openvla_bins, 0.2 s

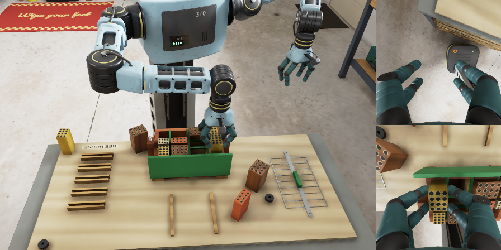R 89 47 963, 0 75 67, -100 3 -4, 28, tips 19 -23 130, 19 22 130, -19 22 130, -19 -22 130. L 395 -176 1153, 0 74 67, -93 24 -27, 59, tips 19 38 131, 19 -38 131, -19 -38 131, -19 38 131. Base. Camera 1681, 0 -74 -67

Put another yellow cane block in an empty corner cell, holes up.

128 141 140 128 128 128 30 128 128 128 128 128 128 128 128 128 128 128 128 128 128 128 128 128 128 137 128 128 128 128 128 128 128 128 128 128 128 128 128 128 128
